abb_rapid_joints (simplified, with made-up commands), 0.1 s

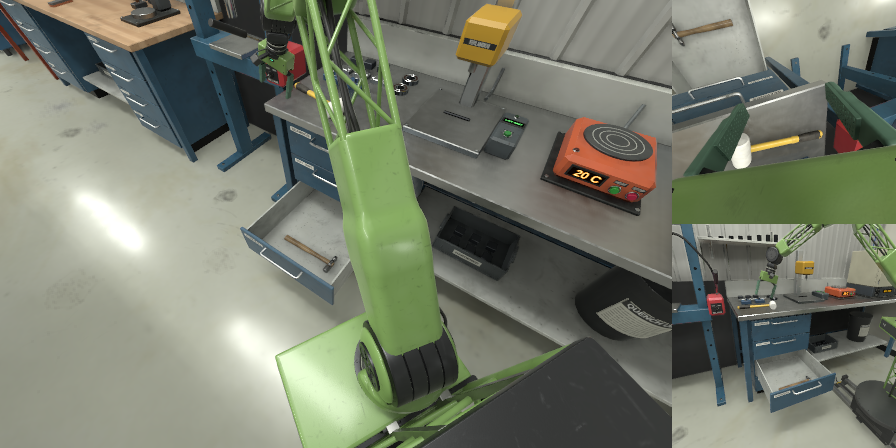R joints 6 41 85 13 40 -139, 1010 -69 749, 27 11 -96, 79 54 29, 104. Torso joints 653. Base. Camera 7 163 1256, 54 -26 -80, -43 -90 0
MoveAbsJ [6.2,41.2,84.6,12.6,39.8,-138.5], v10, fine, tool0;
g_MoveTo 104.0;
Set_torso [653.0];
Set_base [0.0,0.0,0.0];

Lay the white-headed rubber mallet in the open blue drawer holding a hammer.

MoveAbsJ [7.2,42.5,82.6,13.7,40.0,-131.0], v150, fine, tool0;
Set_base [0.0,-0.2,0.0];
